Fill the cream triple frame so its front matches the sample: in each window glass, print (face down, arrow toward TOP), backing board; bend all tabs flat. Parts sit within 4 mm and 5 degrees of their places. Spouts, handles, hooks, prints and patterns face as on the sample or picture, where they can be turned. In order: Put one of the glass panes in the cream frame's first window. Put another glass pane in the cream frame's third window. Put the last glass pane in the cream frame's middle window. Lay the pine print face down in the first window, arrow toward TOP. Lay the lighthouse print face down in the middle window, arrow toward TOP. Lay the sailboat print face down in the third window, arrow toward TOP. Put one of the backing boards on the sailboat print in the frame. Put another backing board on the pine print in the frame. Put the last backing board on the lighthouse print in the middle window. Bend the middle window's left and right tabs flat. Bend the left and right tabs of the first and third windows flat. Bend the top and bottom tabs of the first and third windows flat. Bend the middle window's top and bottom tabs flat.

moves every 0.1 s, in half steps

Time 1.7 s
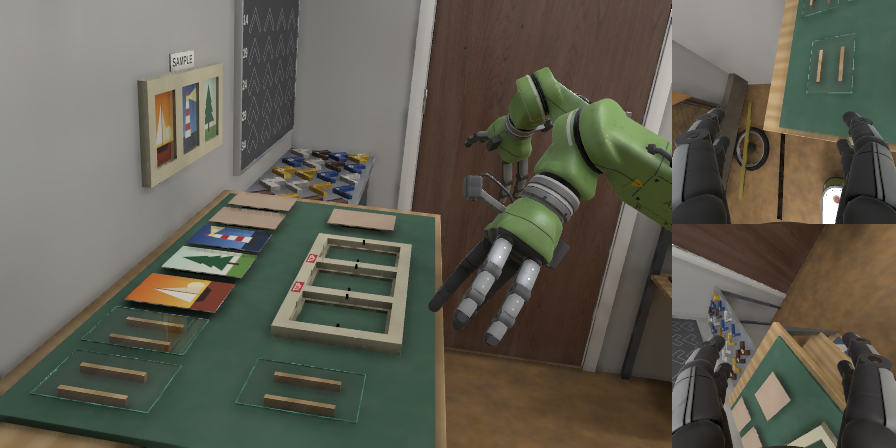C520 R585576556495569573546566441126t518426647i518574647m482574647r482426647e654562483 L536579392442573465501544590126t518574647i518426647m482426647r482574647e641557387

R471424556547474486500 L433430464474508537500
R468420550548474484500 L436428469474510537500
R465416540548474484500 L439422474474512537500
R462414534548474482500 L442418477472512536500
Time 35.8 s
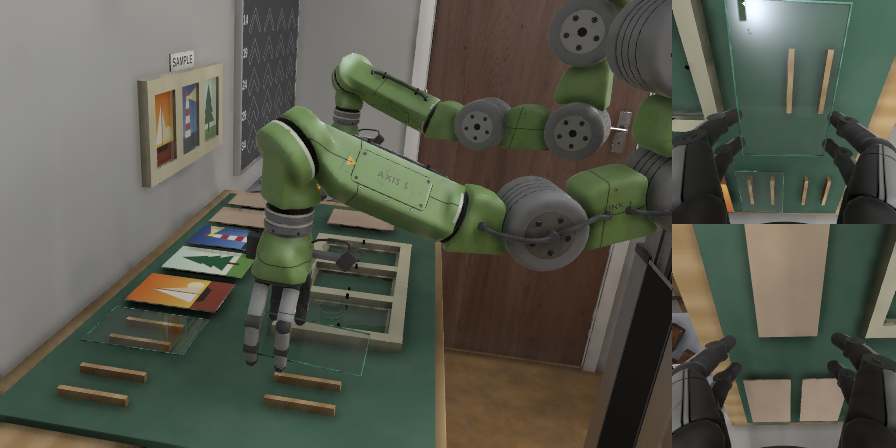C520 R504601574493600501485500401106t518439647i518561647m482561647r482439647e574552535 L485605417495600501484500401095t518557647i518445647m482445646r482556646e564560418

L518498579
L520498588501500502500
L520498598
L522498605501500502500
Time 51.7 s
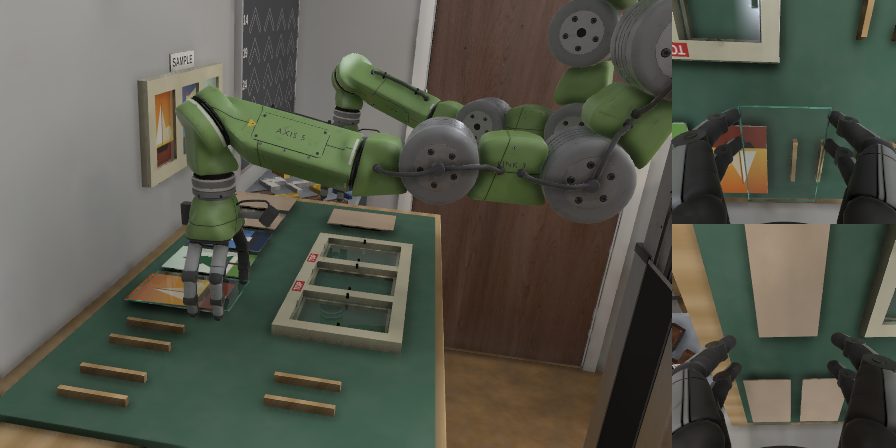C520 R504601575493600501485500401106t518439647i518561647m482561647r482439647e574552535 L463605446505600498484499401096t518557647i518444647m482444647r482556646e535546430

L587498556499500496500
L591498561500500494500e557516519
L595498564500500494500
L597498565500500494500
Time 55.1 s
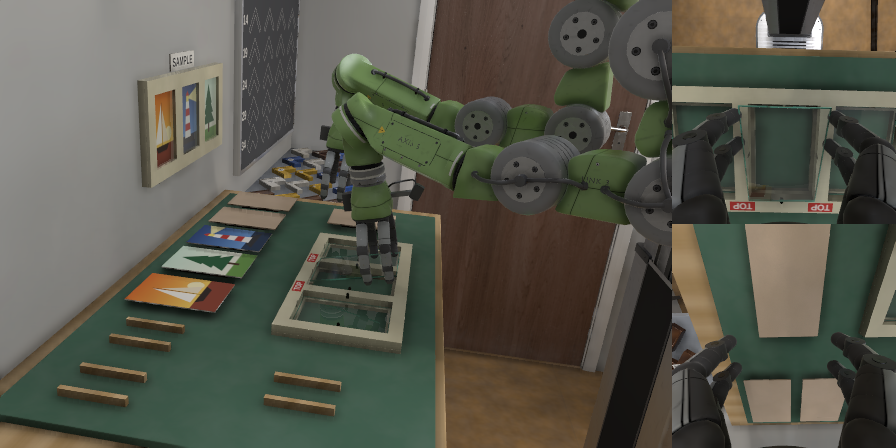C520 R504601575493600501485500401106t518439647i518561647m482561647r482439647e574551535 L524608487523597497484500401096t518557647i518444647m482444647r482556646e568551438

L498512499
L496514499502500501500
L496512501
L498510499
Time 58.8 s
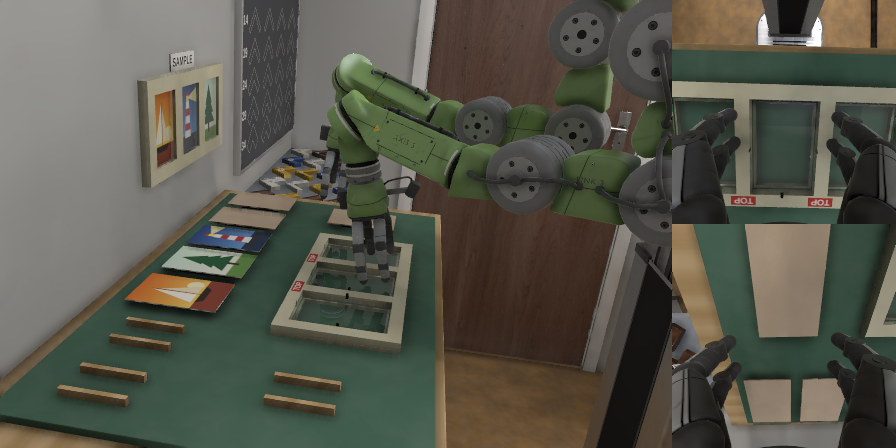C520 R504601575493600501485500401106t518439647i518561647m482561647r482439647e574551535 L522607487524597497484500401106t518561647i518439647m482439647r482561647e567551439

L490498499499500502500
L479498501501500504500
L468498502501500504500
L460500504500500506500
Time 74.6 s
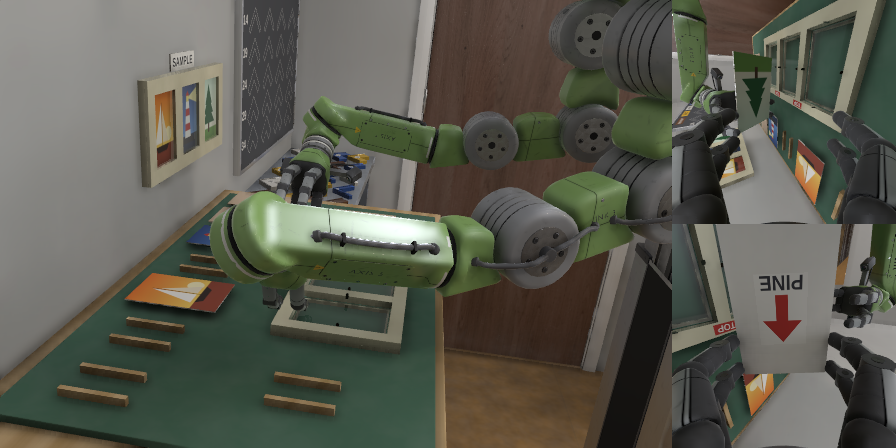C520 R486589478482556419493417444096t518444647i518556647m482556647r482444647e574557519 L487589438512550586493587451108t518562647i518438646m482438647r482562647e554560406

R515516473540502498500e509506475 L466516425465502505500e460456477
R515516473538502496500 L472514435470500505500e467458483
R513518473538502496500 L477510444474500504500e473470485
R513518473538502496500 L481510456479500503500e476480488
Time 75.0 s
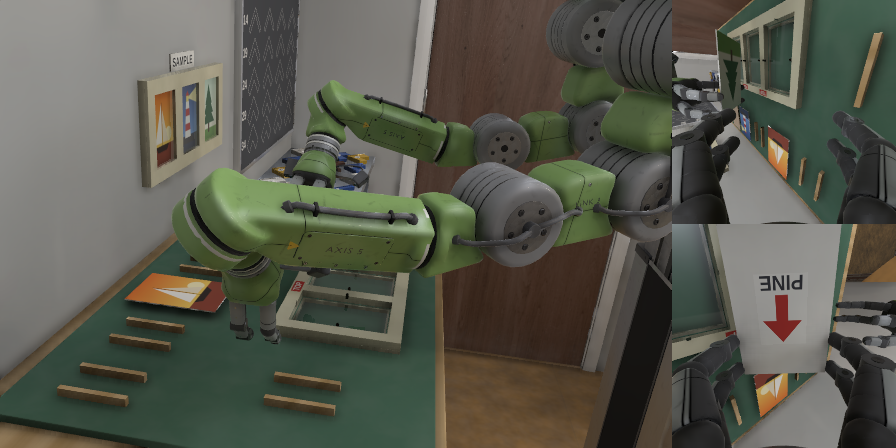C520 R488593473483577439490437423096t518444647i518556647m482556647r482444647e576556514 L480592423511567573490574434108t518562647i518438646m482438647r482562647e547552402

R516518471538502496500e496494484 L484506465482500504500e482482491
R515518473538502498500e494500469 L490504475487500503500e487488495
R513520473538502498500e488498466 L494502484491500502500e491494496
R513518473538502496500e484490465 L498500493e492494498
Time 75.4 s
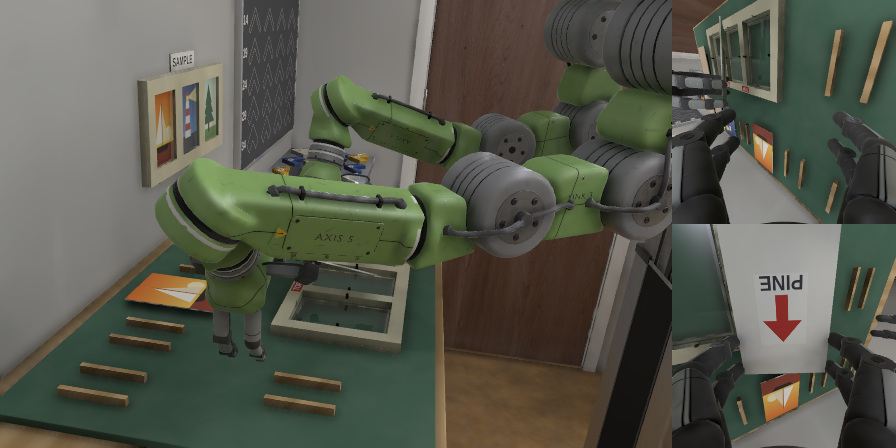C520 R491598467484592463487461409096t518444647i518556647m482556647r482444647e575555508 L477594417510574567489567427108t518562647i518438646m482438647r482562647e544550401

R513516474536502495500e489494479 L501498498498500501500e496492499
R512514478532502496500
R511514480528502497500
R509510482523502498500
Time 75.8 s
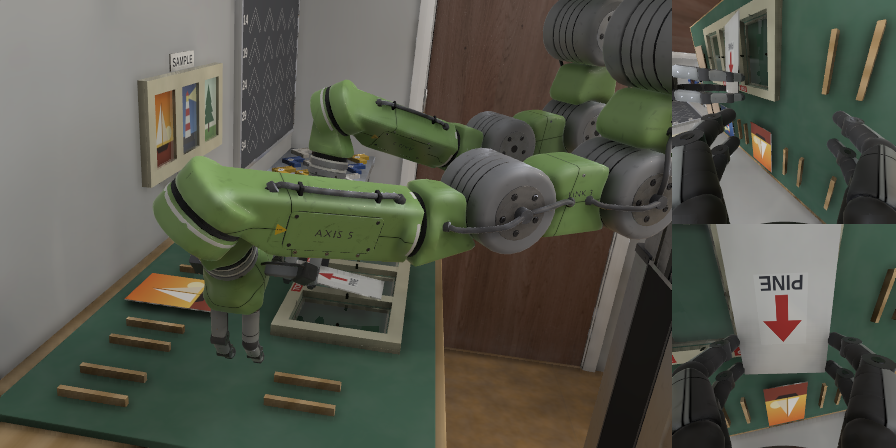C520 R493602462487598487485485402096t518444647i518556647m482556647r482444647e571553500 L477594416510575566489567426108t518562647i518438646m482438647r482562647e544549401

R508512486521502499500
R507512489516500500500
R508514492512500503500
R506512493509500504500
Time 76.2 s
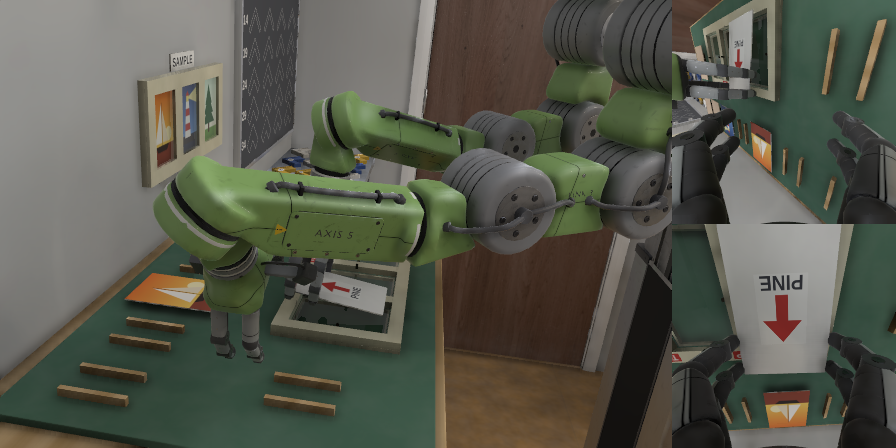C520 R494605460487599499484497401096t518444647i518556647m482556647r482444647e570553496 L477594416510575566489567426108t518562647i518438646m482438647r482562647e544549401

R505512497507500506500
R504508501
R503504503
hold
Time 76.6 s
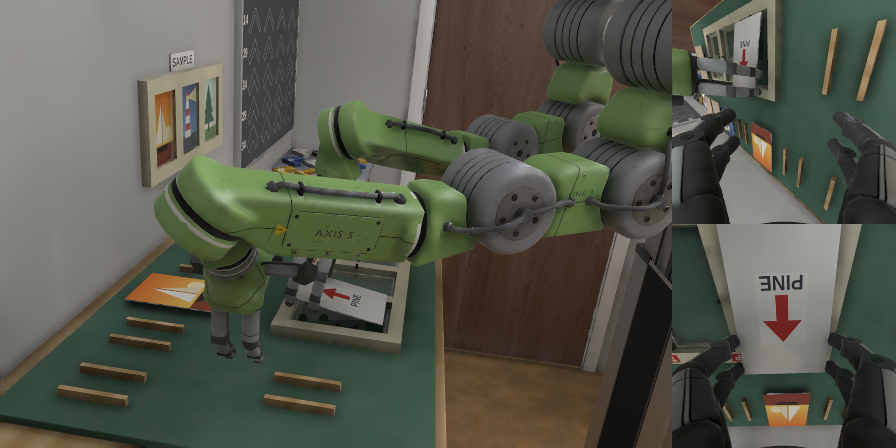C520 R494607459484599503484500401096t518444647i518556647m482556647r482444647e571554495 L477594416510575566489567426108t518562647i518438646m482438647r482562647e544549401

hold
L502498501
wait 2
L503498503
R503498503 L502498507
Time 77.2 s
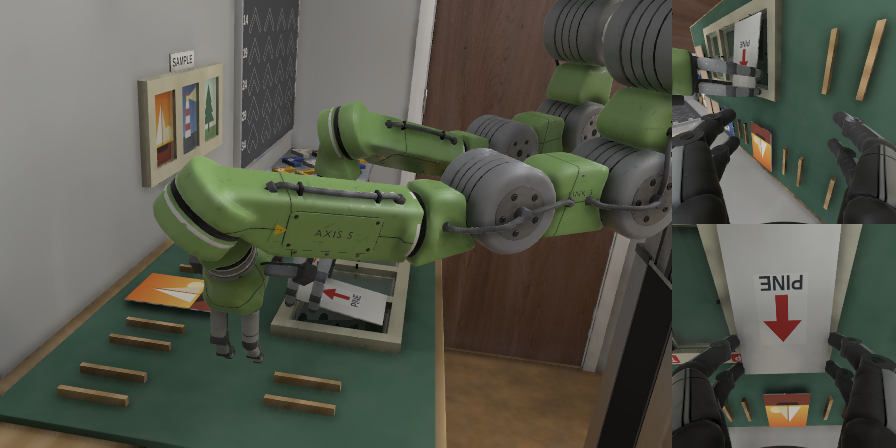C520 R494607459484599503484500401096t518444647i518556647m482556647r482444647e571554495 L477594416510575566489567426108t518562647i518438646m482438647r482562647e544549401

hold
hold
hold
hold
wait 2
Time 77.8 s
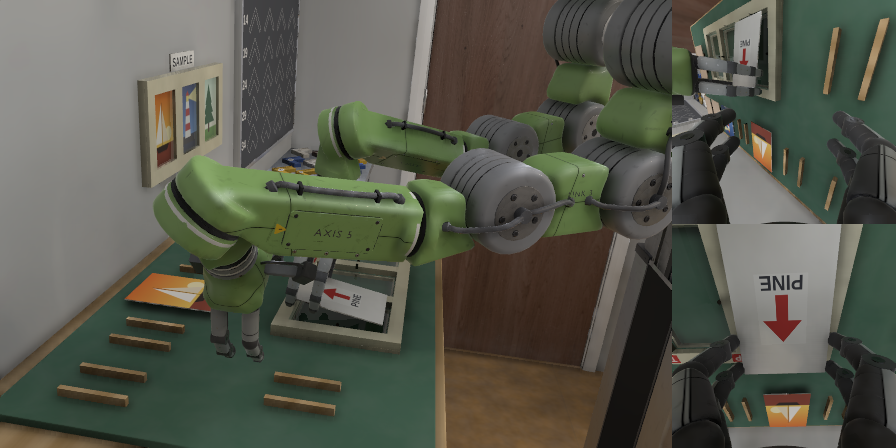C520 R494607460484599503484500401096t518444647i518556647m482556647r482444647e571554495 L477594417510575566489567426108t518562647i518438646m482438647r482562647e544549401

R504502501502502501500
R506504500506504502500
R508508500506502502500
R506510502506502502500
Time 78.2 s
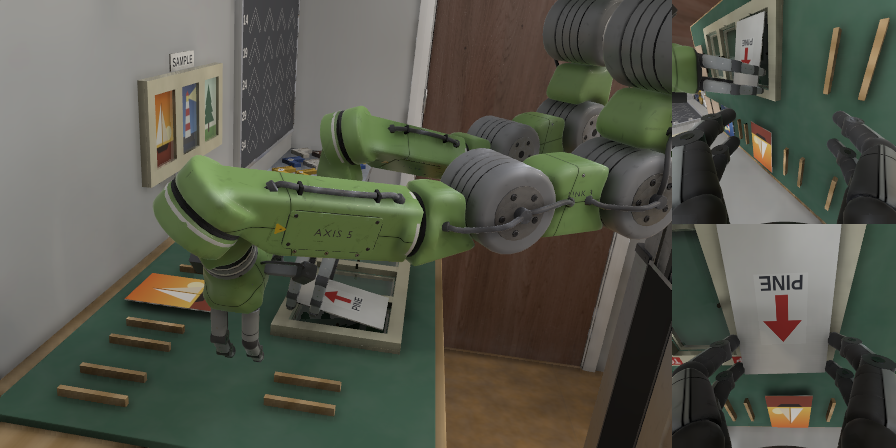C520 R495609459484598506482503402096t518444647i518556647m482556647r482444647e572554495 L477594417510575566489567426108t518562647i518438646m482438647r482562647e544549401

R508512502
R508512502
R508510502
R508506502
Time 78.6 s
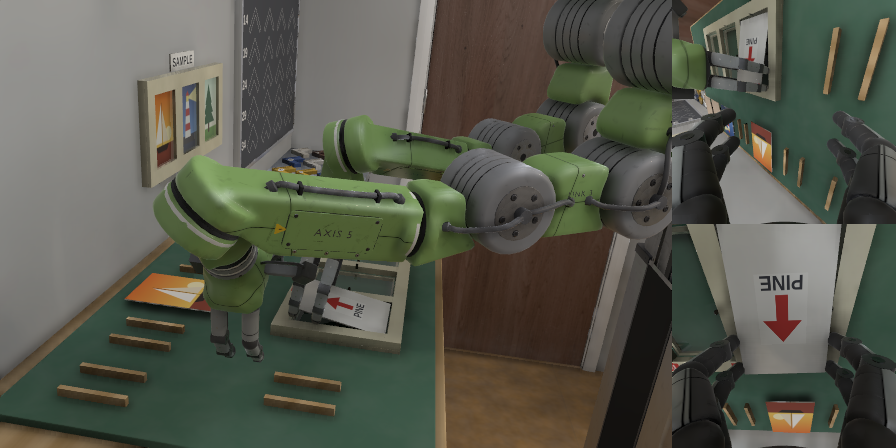C520 R496611459483598508482504402096t518444647i518556647m482556647r482444647e572556495 L477594417510575566489567426108t518562647i518438646m482438647r482562647e544549401

R506504502
hold
R502500499
hold
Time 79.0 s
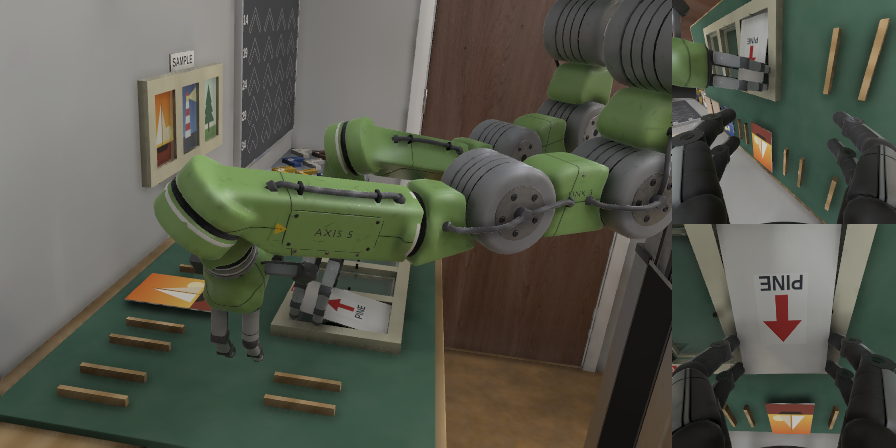C520 R496612459483598507482504402096t518444647i518556647m482556647r482444647e573556495 L477594417510575566489567426108t518562647i518438646m482438647r482562647e544549401

R502500499
hold
R502500501496498499500
R502502501494498500500
R501502502493500502500
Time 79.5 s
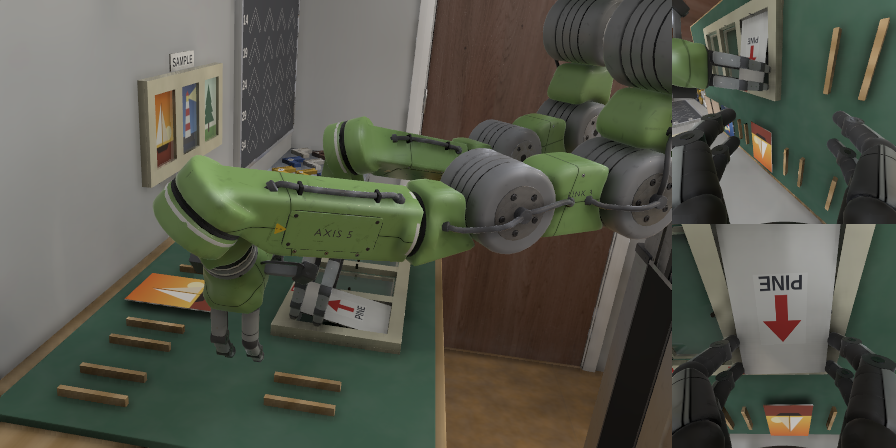C520 R496612459484599505483502402096t518443647i518556647m482556647r482444647e573556495 L477594417510575566489567426108t518562647i518438646m482438647r482562647e544549401

Rt500502500i500495501m500495501r500506501
Rt500501500i500498500m500498500r500502500
Rt500499500i500501500m500501500r500499500
Rt500499500i500502500m500502500r500499500
Rt500498500i500502500m500502500r500498500
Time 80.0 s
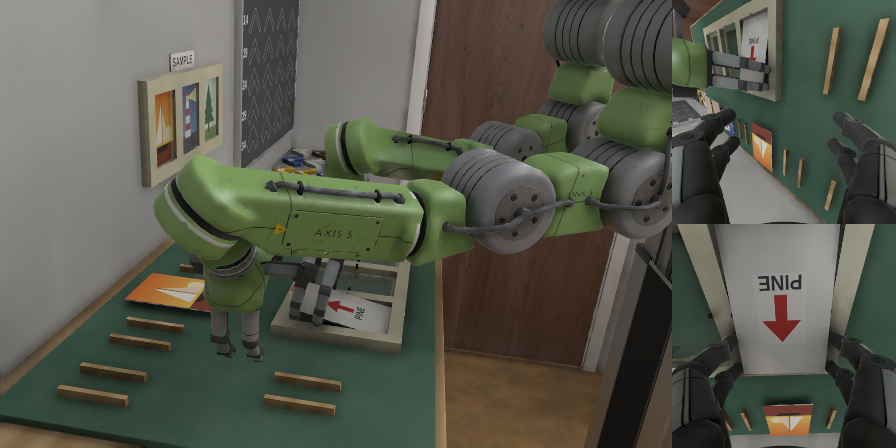C520 R496612459483598503482500402099t518442647i518556647m482557647r482442647e574557496 L477594417510575566489567426108t518562647i518438646m482438647r482562647e544549401

Rt500498500i500503500m500503500r500498500
Rt500498500m500502500r500498500
Rt500498500i500502500
Rt500499500r500499500
R504494501i500501500m500501500r500499500
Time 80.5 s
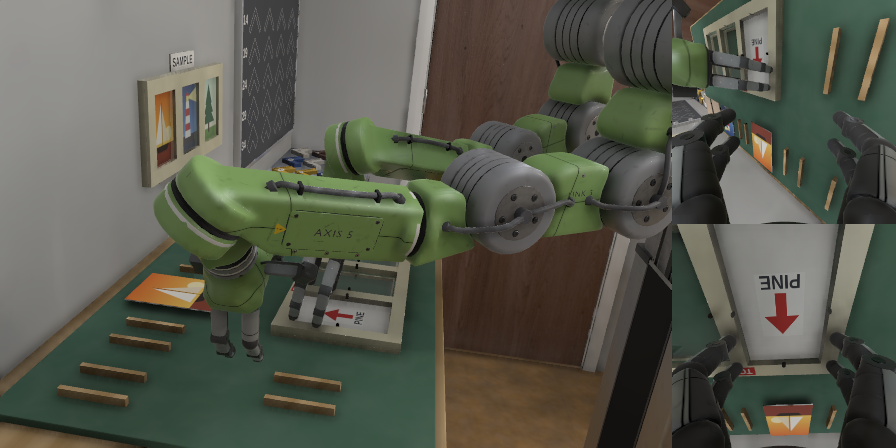C520 R496612459483598503482500402105t518439647i518560647m482560647r482440647e574557496 L477594417510575566489567426108t518562647i518438646m482438647r482562647e544549401

R504488501r500499500
R502480501
R501474502i500501500
R501476502
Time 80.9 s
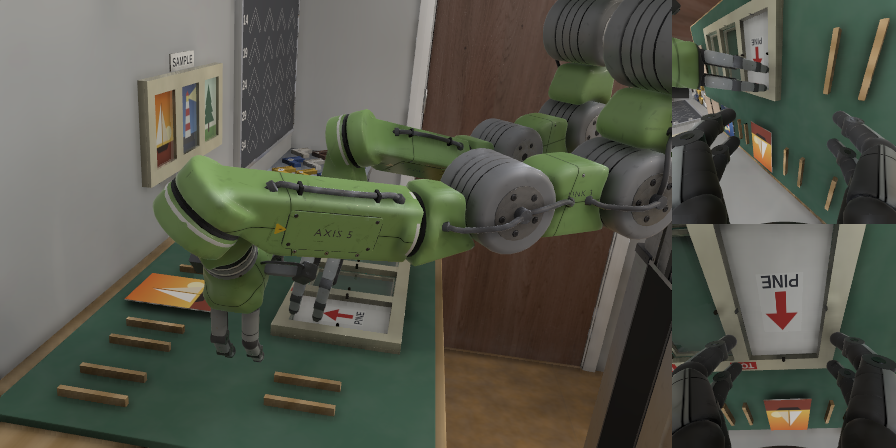C520 R496609459483598503482500402105t518439647i518560647m482560647r482440647e573555496 L477594417510575566489567426108t518562647i518438646m482438647r482562647e544549401

R501486502
R503494503
R502496501
hold
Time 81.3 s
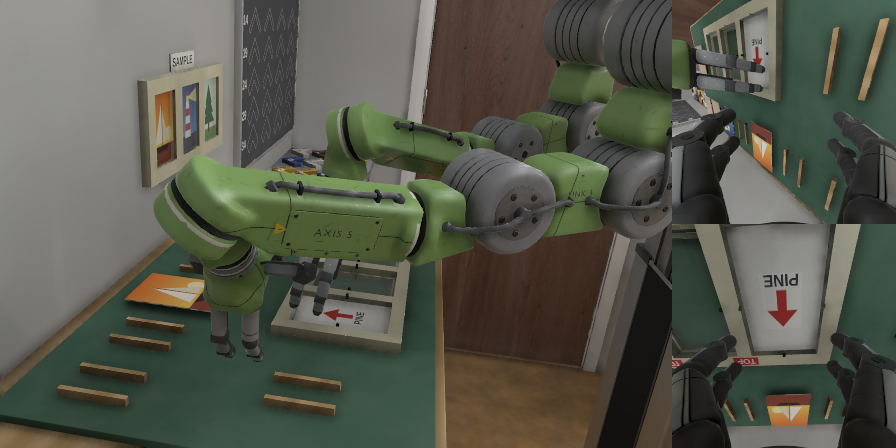C520 R496607459483598503482500402106t518439647i518561647m482560647r482440647e573555496 L477594417510575566489567426108t518562647i518438646m482438647r482562647e544549401

hold
R503498503
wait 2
R501498502
R500498506
R496500514
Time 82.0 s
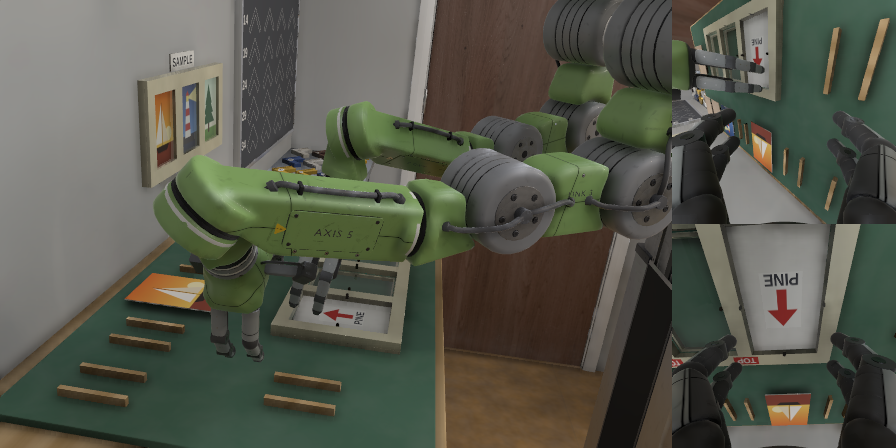C520 R496607459483598503482500402106t518439647i518561647m482560647r482440647e573555496 L477594417510575566489567426108t518562647i518438646m482438647r482562647e544549401

R492500521499498498500
R488498532
R483496543499500498500
R476498554499500496500
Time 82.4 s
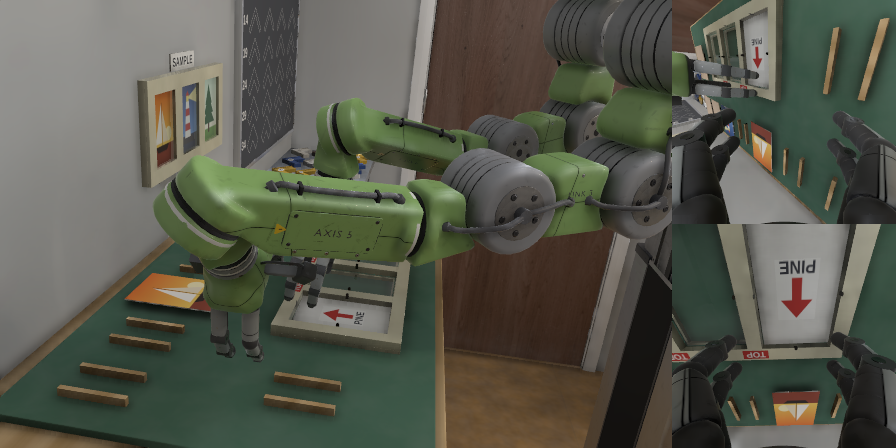C520 R493607465485599502483500401106t518439647i518561647m482560647r482440647e572554498 L477594417510575566489567426108t518562647i518438646m482438647r482562647e544549401

R471498563
R466498574499500496500
R461498585500500494500
R457498592500500494500
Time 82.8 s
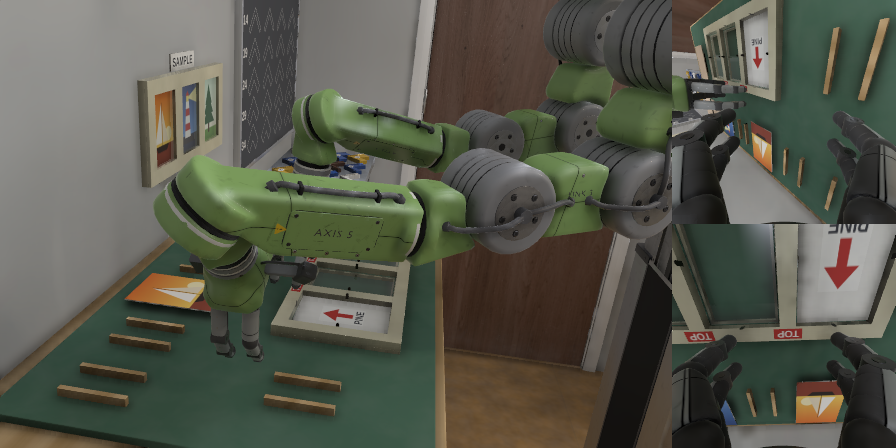C520 R485607481489599501483500401106t518439647i518561647m482560647r482440647e566553503 L477594417510575566489567426108t518562647i518438646m482438647r482562647e544549401

R456498598500500494500
R453496601500500494500
R453496601500498494500
R456498596500498494500
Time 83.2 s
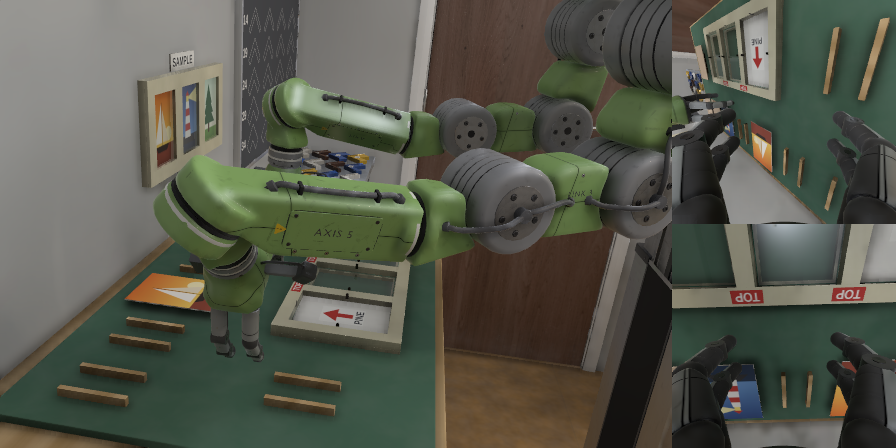C520 R475606502494600500484500401106t518439647i518561647m482560647r482440647e556549510 L477594417510575566489567426108t518562647i518438646m482438647r482562647e544549401

R460498589501500496500
R465496578501500496500
R470498569
R475502557501500498500
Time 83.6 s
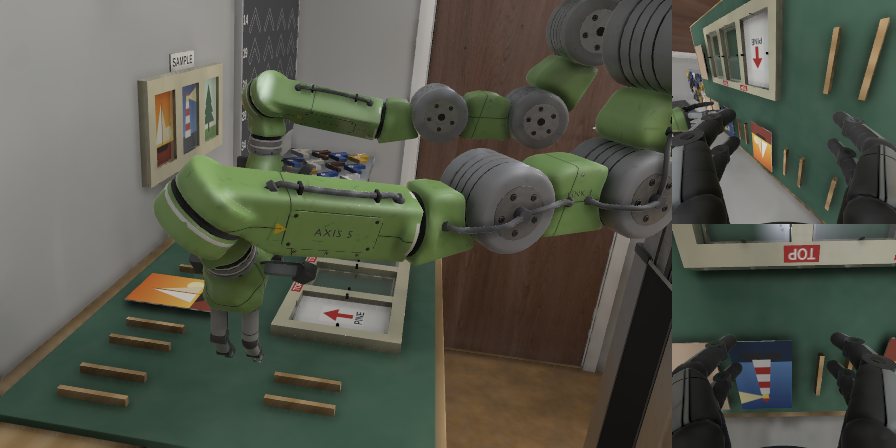C520 R467606519498600500485500401106t518439647i518561647m482560647r482440647e546544517 L477594417510575566489567426108t518562647i518438646m482438647r482562647e544549401

R480506546501500498500
R487508534
R491510525500500500500
R496510515
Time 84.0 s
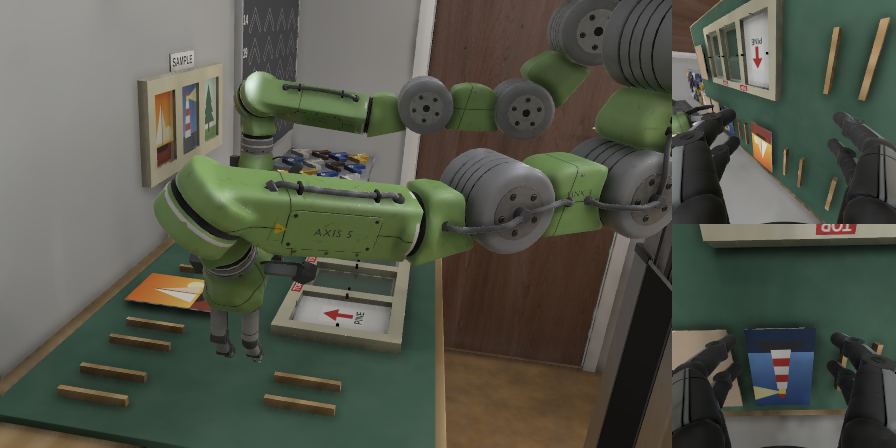C520 R463608526500600500485500401106t518439647i518561647m482560647r482440647e541542521 L477594417510575566489567426108t518562647i518438646m482438647r482562647e544549401

R500506508
R501504502
hold
R504498501
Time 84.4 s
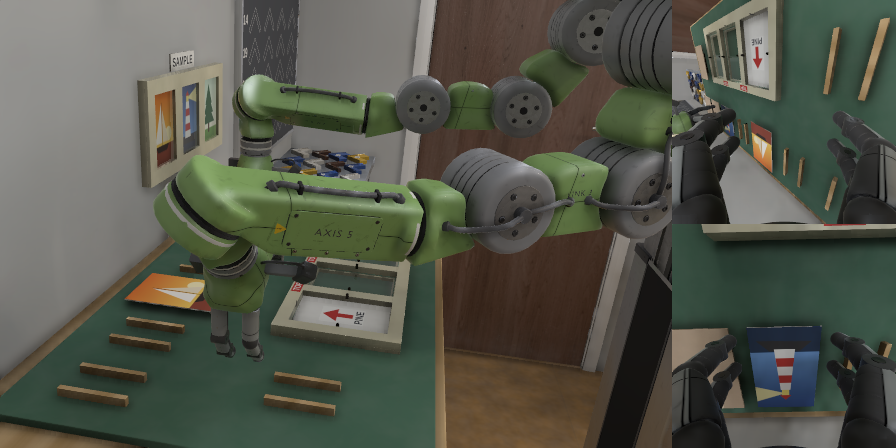C520 R463610527500600500485500401106t518439647i518561647m482560647r482440647e540542521 L477594417510575566489567426108t518562647i518438646m482438647r482562647e544549401

hold
hold
R502504501
R502510501
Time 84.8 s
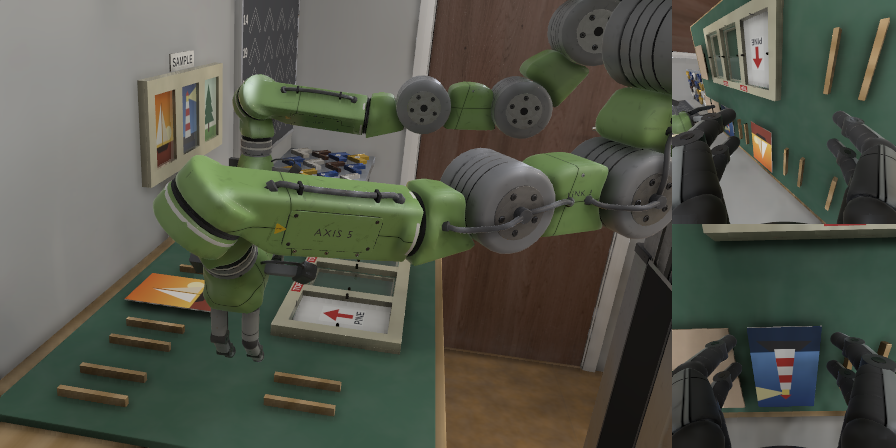C520 R463610527500600500485500401106t518439647i518561647m482560647r482440647e540542521 L477594417510575566489567426108t518562647i518438646m482438647r482562647e544549401

R504514499
R504518499
R504522501
R504522501
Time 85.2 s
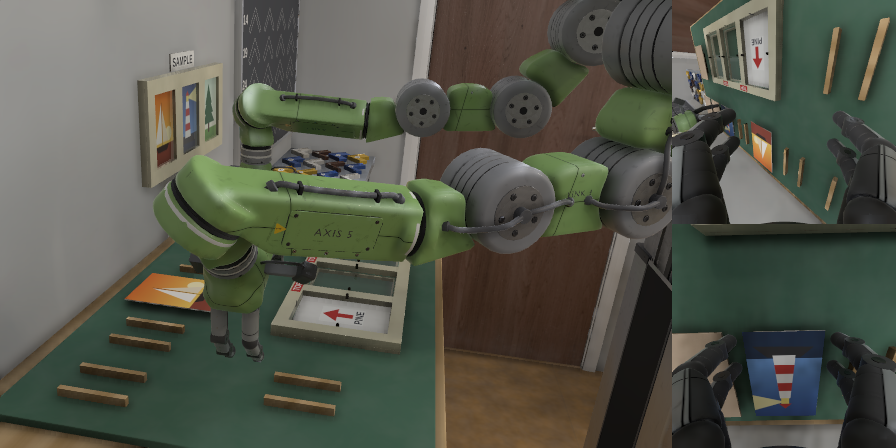C520 R463614527500600500485500401106t518439647i518561647m482560647r482440647e540544521 L477594417510575566489567426108t518562647i518438646m482438647r482562647e544549401

R504518501
R504512501
hold
hold
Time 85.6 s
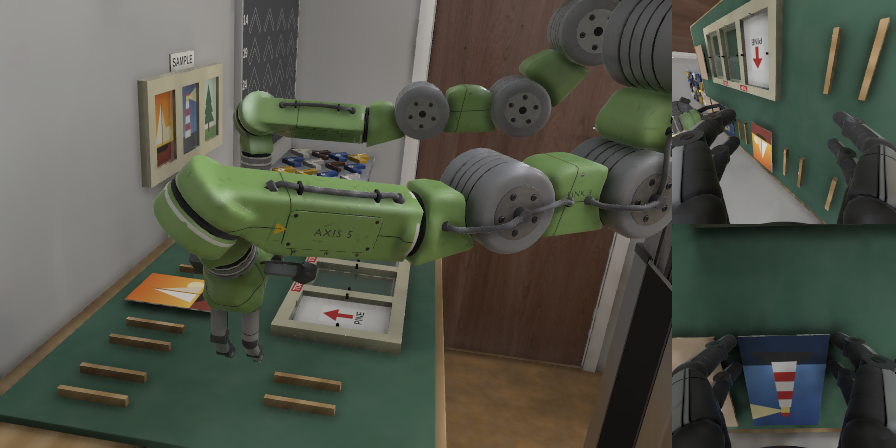C520 R463617527500600500485500401106t518439647i518561647m482560647r482440647e540545521 L477594417510575566489567426108t518562647i518438646m482438647r482562647e544549401

Rt500503500i500499500m500499500r500502500
Rt500505500i500497500m500497500r500504500
Rr500504500
Rt500503500i500497500m500497500r500504500
Rt500502500i500497500m500497500r500504500
Ri500496500m500501500r500505500
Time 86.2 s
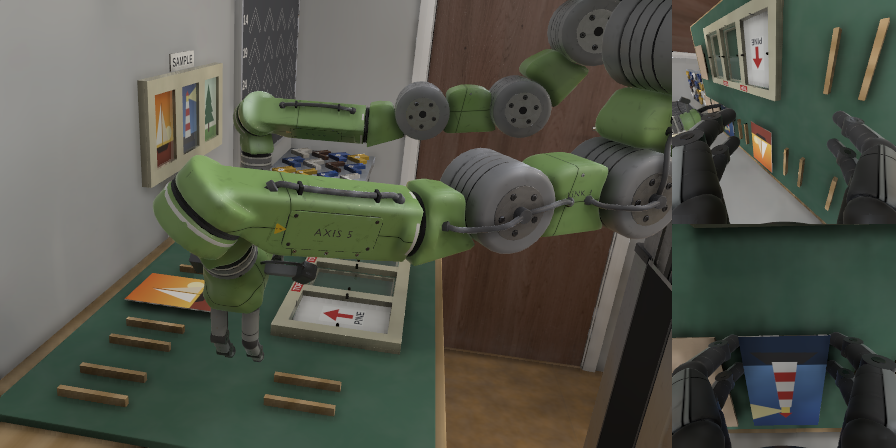C520 R463617527500600500485500401098t518444647i518558647m482558647r482444647e540545521 L477594417510575566489567426108t518562647i518438646m482438647r482562647e544549401

Rt500501500m500497500
R502498501t500502501i500494501m500493501r500507501
Rm500492501r500506501
R504492501i500494501
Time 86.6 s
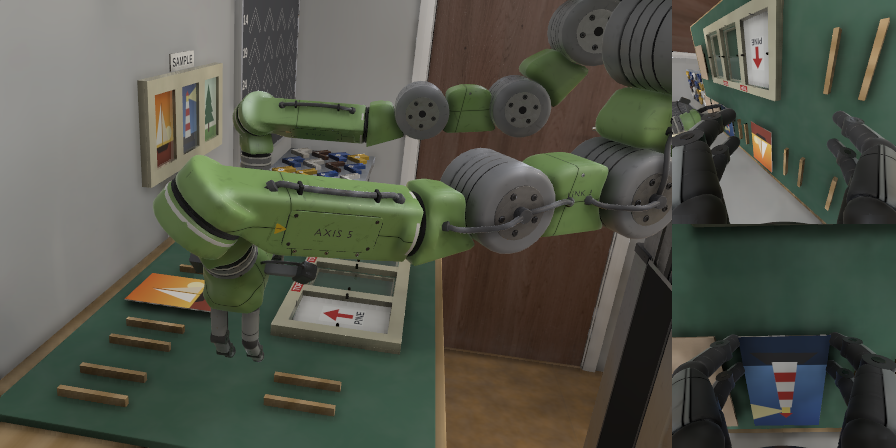C520 R463617527500600500485500401097t518444647i518557647m482557647r482444647e540545521 L477594417510575566489567426108t518562647i518438646m482438647r482562647e544549401

R504484501t500503500m500495501r500507501
R504472501
R502464501
R504470501
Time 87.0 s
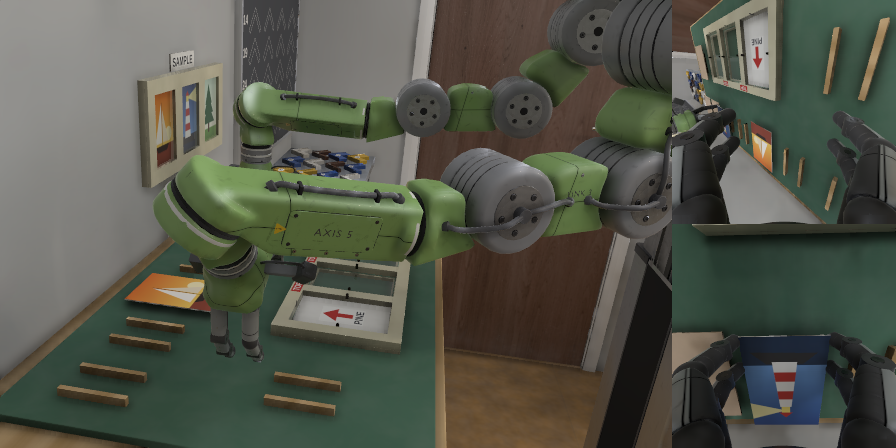C520 R463613527500600500485500401096t518444647i518556647m482557647r482444647e541543521 L477594417510575566489567426108t518562647i518438646m482438647r482562647e544549401

R504480501
R504490501
hold
hold
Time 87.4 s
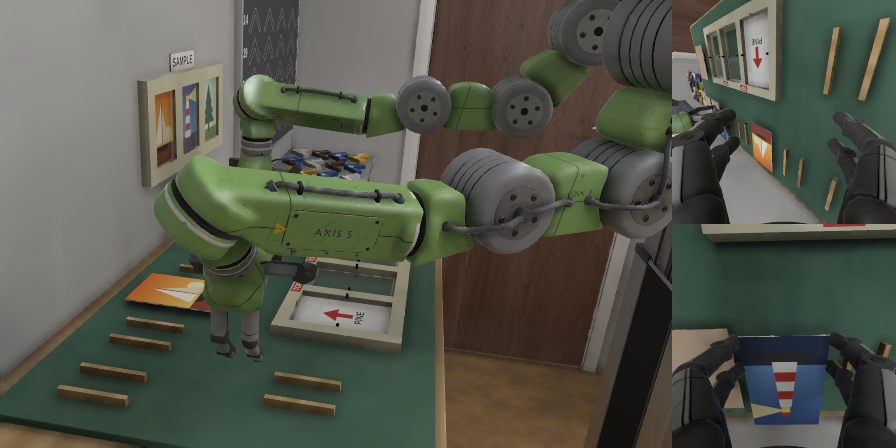C520 R463610527500600500484500401096t518444647i518557647m482557647r482444647e541542521 L477594417510575566489567426108t518562647i518438646m482438647r482562647e544549401

R502492501498500499500
R504486501
R506478500
R509476498496500501500
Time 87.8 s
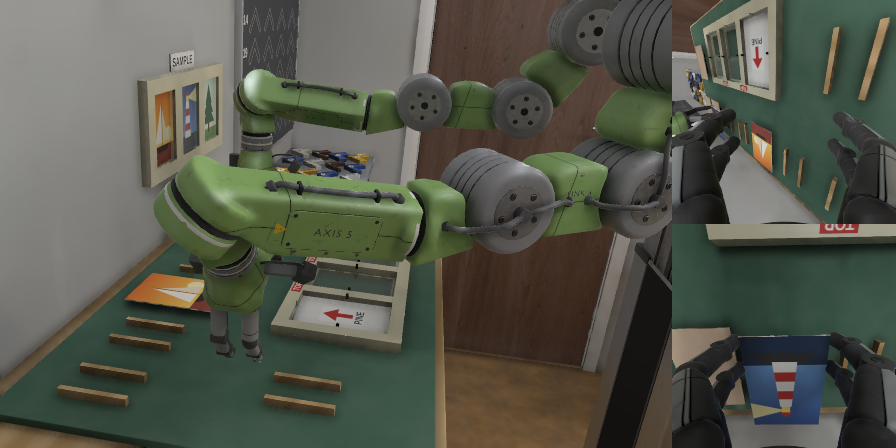C520 R463607527500600499485499401096t518444647i518557647m482557647r482444647e541541521 L477594417510575566489567426108t518562647i518438646m482438647r482562647e544549401

R510476492491500502500
R513482489489500501500
R516486486485500502500
R521486483481500503500
